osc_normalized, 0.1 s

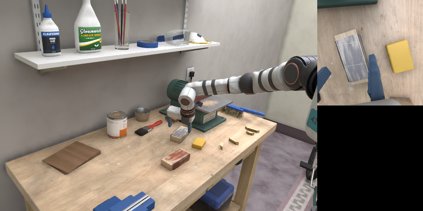R 262 -587 62, -22 -29 -93, -80 60 0, 96. Camera 600 435 620, -16 -91 -38, -99 15 6

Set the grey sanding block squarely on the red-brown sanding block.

[0.001, -0.022, -0.055, 0.000, 0.000, 0.000, -1.00]
